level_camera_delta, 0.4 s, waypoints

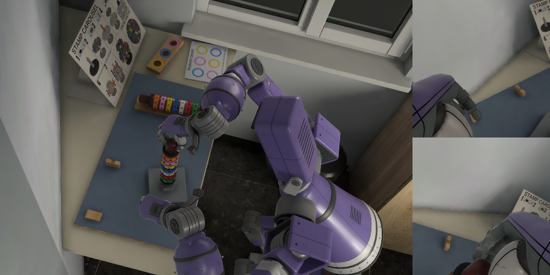R 42 1240 747, 0 100 0, -84 0 55, 31, tips 15 24 124, 24 70 125, 6 71 125, -10 43 55. L 12 1292 564, 12 94 32, 94 0 -35, 38, tips 15 -11 124, 15 -83 125, 6 -44 74, -10 -40 66. Base. Camera 1539, 10 84 53, 99 -12 0

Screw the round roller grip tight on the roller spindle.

R500500501499397500504t500497500i500502500m500501500r500499505 L500500500500500500499t501499500i500500500m500500500r500500500 B500500500
